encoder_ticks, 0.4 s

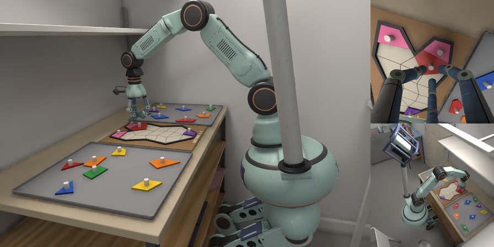R joints 9 26 86 3 58 95, 522 -79 70, -1 2 -100, -27 -96 -2, 27, tips 0 -21 146, 18 11 147, -19 11 147. Torso joints 154. Base. Camera -13 917 404, 28 -90 -33, -96 -28 -4
2151,2342,3021,2086,2708,3126,27,0,-21,146,18,11,147,-19,11,147,154,0,0,2048

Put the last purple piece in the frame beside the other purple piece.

2177,2351,2999,2090,2717,3033,27,0,-22,146,18,11,147,-18,11,147,154,0,0,2048
